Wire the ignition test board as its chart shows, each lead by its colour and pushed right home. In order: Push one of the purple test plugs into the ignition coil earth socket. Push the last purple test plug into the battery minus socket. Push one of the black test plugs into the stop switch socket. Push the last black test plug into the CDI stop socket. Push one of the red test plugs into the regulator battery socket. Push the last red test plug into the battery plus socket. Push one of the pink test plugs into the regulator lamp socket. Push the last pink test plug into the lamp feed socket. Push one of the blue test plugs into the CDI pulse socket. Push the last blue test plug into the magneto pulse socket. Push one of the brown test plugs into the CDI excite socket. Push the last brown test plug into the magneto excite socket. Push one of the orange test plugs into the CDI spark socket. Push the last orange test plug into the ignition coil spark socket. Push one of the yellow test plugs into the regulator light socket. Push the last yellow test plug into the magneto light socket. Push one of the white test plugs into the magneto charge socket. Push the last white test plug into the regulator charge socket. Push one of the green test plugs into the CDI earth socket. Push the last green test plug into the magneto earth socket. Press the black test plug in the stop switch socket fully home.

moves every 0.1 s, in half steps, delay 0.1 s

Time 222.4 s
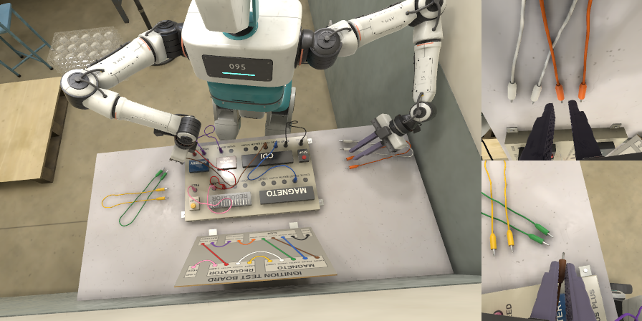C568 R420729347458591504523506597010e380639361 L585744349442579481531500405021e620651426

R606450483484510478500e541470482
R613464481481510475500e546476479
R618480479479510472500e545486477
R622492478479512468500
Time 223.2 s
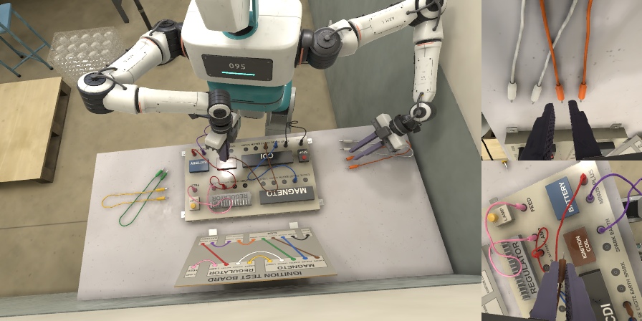C568 R470715339494598481543520588010e400632352 L585744349442579481531500405021e620650425

R622494478482512463500
R623492476484512464500
R625490477484512464500
R624492478486510464500
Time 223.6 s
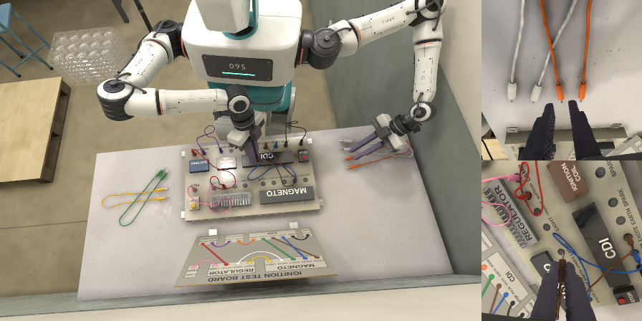C568 R497714334516593468556518581010e412634347 L585744349442579481531500405021e620651426

R624490478487510462500
R620490477487510462500
R609496480488508465500e553534492
R593508483491506470500e546538494
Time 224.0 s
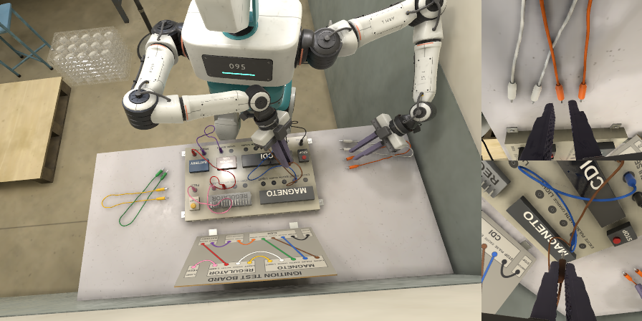C568 R523711330537583458566508575010e426641344 L585744349442579481531500405021e620650426

R565530487494504479500e533546494
R537552491496502486500e523552495
R516564495e514552496
R504568499e507544498 Le500504500
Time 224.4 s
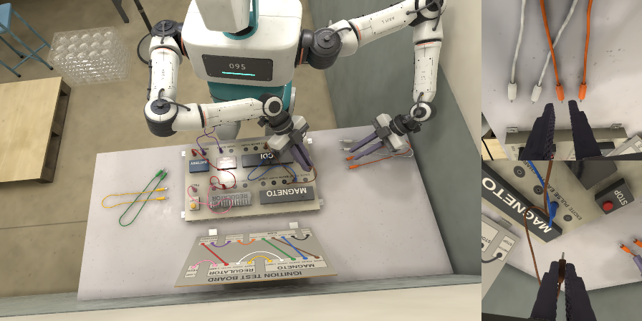C568 R539717327548574453569500572010e435650343 L586744349442579481531500405021e620650425

R500558500e504536499
R499544497e503526499
R498524499
hold
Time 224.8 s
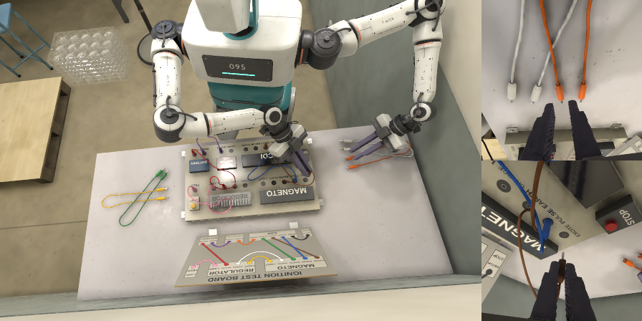C568 R539730327549573453569500572010e436658342 L585744349442579481531500405021e620651426

hold
hold
hold
hold
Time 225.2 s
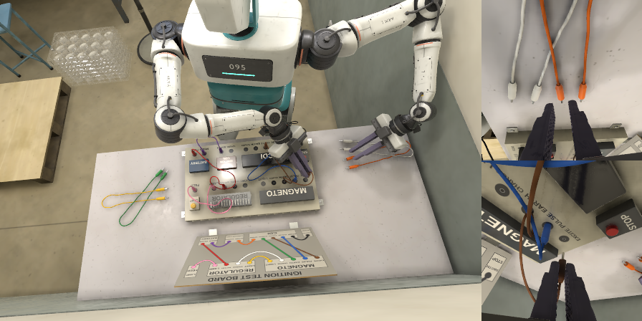C568 R539731327549573453569500572010e436659342 L585744349442579481531500405021e619651426

hold
R498512499499500497500
R496524501
R496526501
R498522499
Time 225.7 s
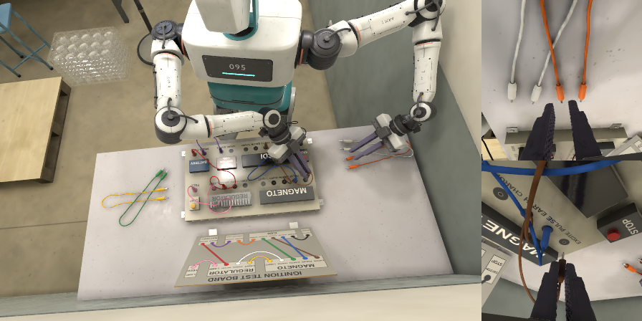C568 R539733327550572452569500572010e436661342 L586744349442579481531500405021e619651426

R500518500
R500514500
R500512500
R500512500
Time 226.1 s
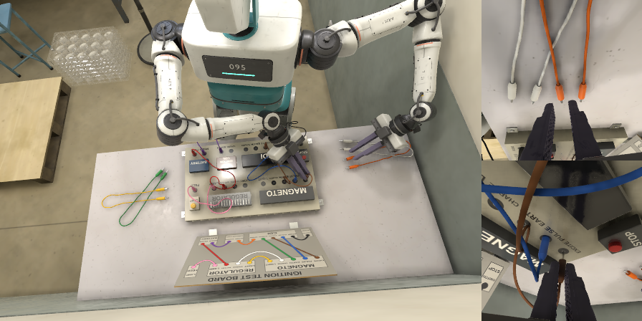C568 R539737327550572452569500572010e436664343 L585744349442579481531500405021e619651426

R500508500
hold
hold
R497516501501500503500
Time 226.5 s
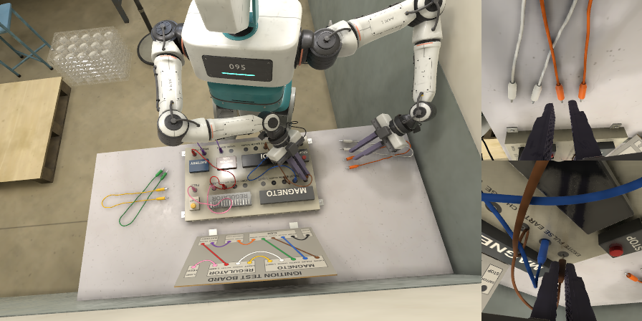C568 R539738327550572452569500572010e436665343 L585744349442579481531500405021e619651426

R497530503503500503500
R494538505505500504500e510510503
R494544505506500506500
R494538505
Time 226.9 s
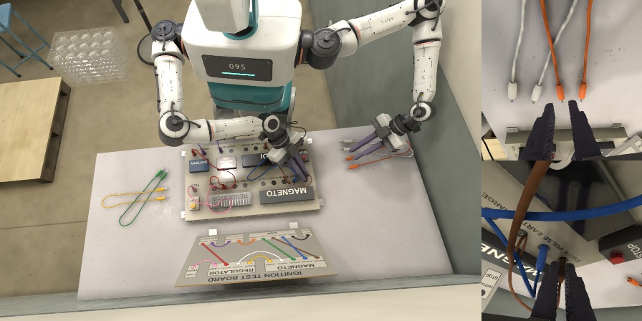C568 R539741327550572452569500572010e436666343 L585743349442579481531500405021e620651426

R494538505
R495538503
R497536503
R497526501506500506500
R500514500505500504500
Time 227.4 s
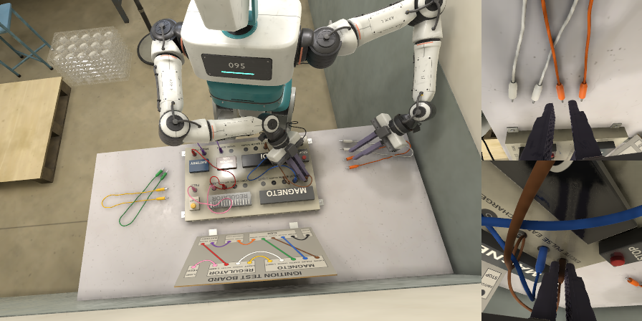C568 R539741327550571451569500572010e436667343 L585743349442579480531499405021e620651425

R500512500
hold
hold
hold
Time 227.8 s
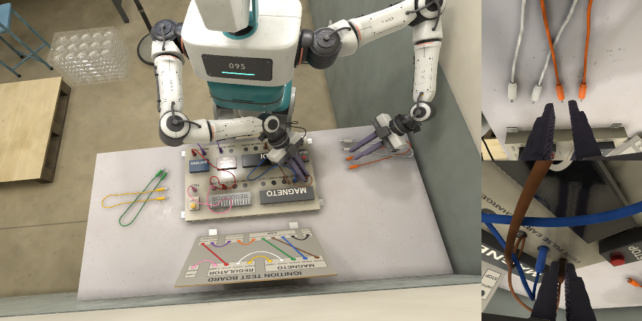C568 R539741327550572452569500572010e436667343 L585743349442579481531499405021e620651426

L503518499
L503534499503500499500
L501536498
L502530501
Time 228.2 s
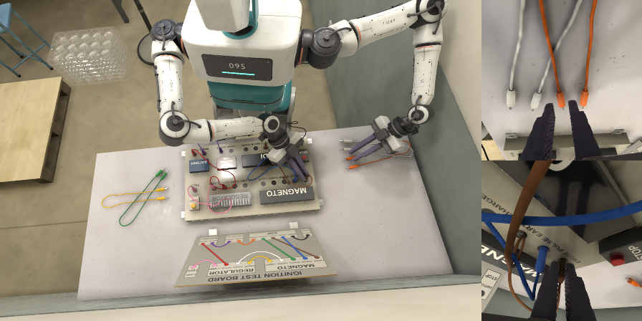C568 R539741327550572452569500572010e436667343 L586748349442579481531500405021e620651423

L502516501
hold
L501502498
L500502500500500500479
hold
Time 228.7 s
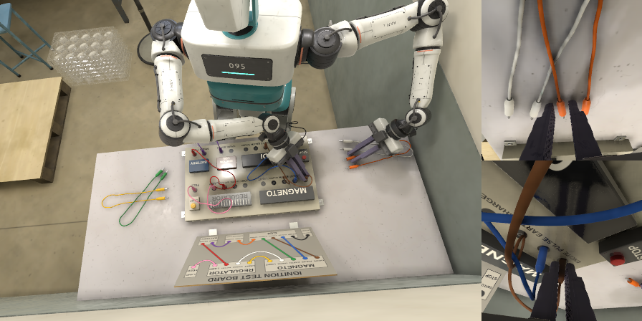C568 R539741327550572452569500572010e436667343 L586751349442579481531500405021e621652421

hold
hold
hold
hold
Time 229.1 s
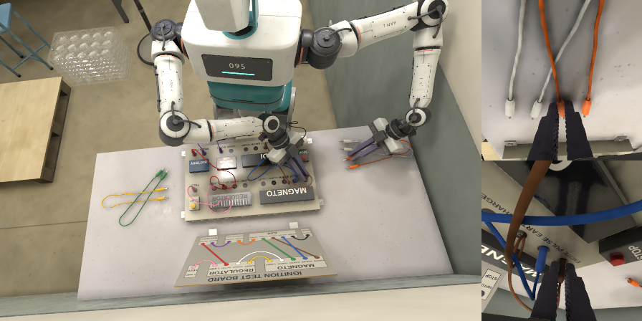C568 R539741327550572452569500572010e436667343 L586751349442579481531500405010e621652422

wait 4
L501502498
hold
hold
R500512500502500501512 L503502499
hold
L501502498
hold
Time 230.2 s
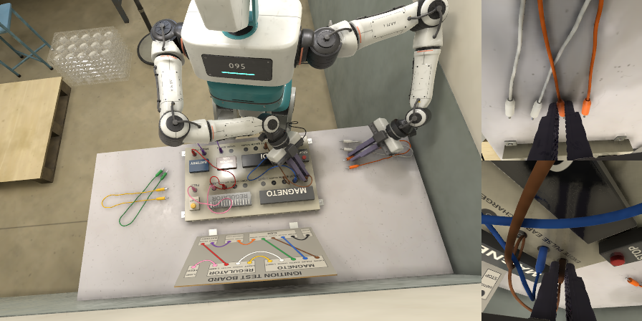C568 R539741327550572452569500572012e436667343 L586751349442579481531500405010e621652421

hold
hold
R497492503 L501492498
R489476509 L501474498
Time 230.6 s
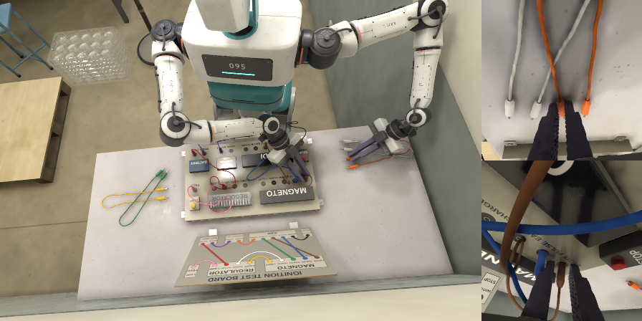C568 R539743327550573453569500572022e436667343 L586751349442579481531500405010e621652421

R477452512503502499500 L500446500496502499500e488488532
R467430511508506496500e462452494 L500418500488506498500e480488550
R453416504513510492500e439448493 L501394498480510496500e472486569
R437412499519516485500e413454502 L499376496473512493500e465486571
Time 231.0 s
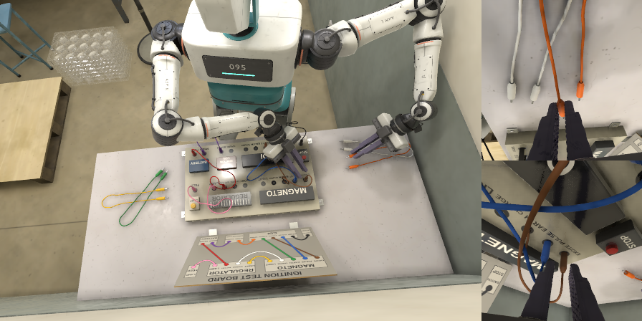C568 R534733329550573453571497571022e431661342 L586740349443579479529496404010e619650428

R416434494528524479500e387476513 L505368491463516490500e459498575
R397466493535530475500e363502528 L511366487452522487500e459518571
R387490492543532472500e352522543 L517368480443524480500e459528565
R383500492544534472500e355524559 L522372478437526474500e466544548
